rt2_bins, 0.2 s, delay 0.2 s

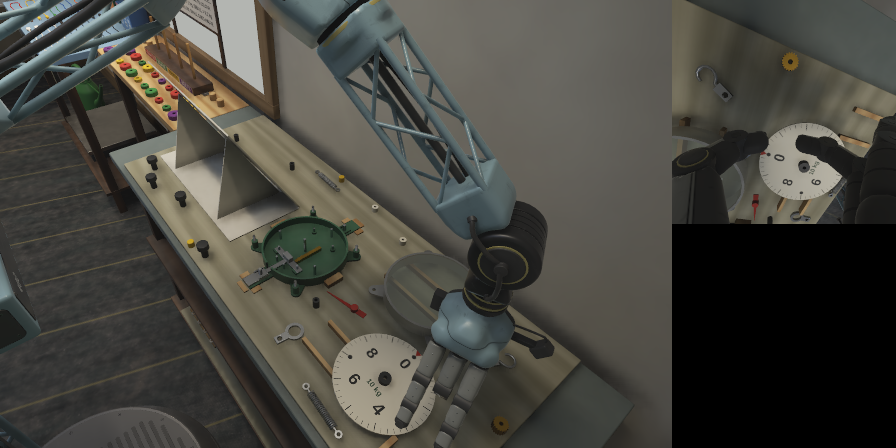R 632 -435 77, -8 -2 -100, -95 -29 9, 32, tips 0 -31 159, 30 122 160, 0 24 159, -30 122 160. Camera 268 -573 722, 46 56 -69, 78 -63 1

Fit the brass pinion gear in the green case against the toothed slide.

0 131 104 121 128 127 133 204 128 128 128 128 128 128 128 128 128 128 128 128
